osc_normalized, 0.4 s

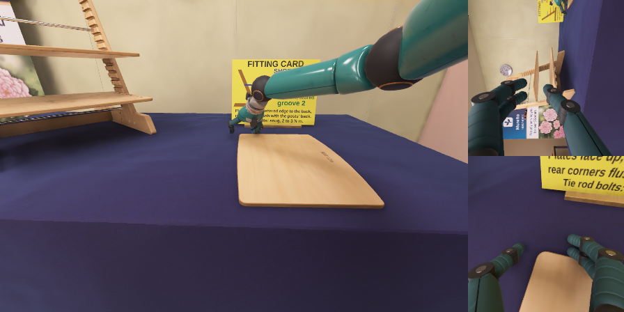R 652 -618 25, 62 -33 -71, -51 -86 -5, 68, tips 0 -43 145, 12 42 147, -12 42 146. L 490 230 211, 63 -77 -1, 3 4 -100, 25, tips 0 4 152, 12 -38 147, -12 -38 147. Base. Head -46 24. Camera 164 -66 235, 64 -66 -40, -72 -70 0

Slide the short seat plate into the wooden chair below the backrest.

[0.000, 0.000, 0.000, 0.000, 0.000, 0.000, -0.09, 0.000, 0.000, 0.000, 0.000, 0.000, 0.000, 0.000, 0.001, 0.008, 0.000, 0.000, 0.000, 0.000, 0.000, 0.000, 0.61, 0.000, 0.000, 0.000, 0.000, 0.000, 0.000, 0.000, 0.000, 0.000, -0.059, 0.030, 0.000, 0.000, 0.000]
